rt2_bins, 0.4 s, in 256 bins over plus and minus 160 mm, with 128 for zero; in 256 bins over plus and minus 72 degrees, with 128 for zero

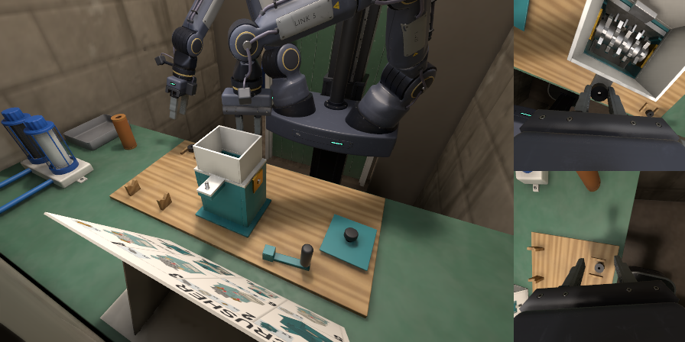R 358 -453 145, 26 -22 -94, -95 -23 -21, 54. L 452 -123 184, 1 0 -100, 36 -93 0, 29. Camera 917 146 513, -68 -37 -63, -46 89 -2

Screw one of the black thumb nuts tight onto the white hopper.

0 128 128 128 128 128 128 129 128 128 128 129 129 39 193
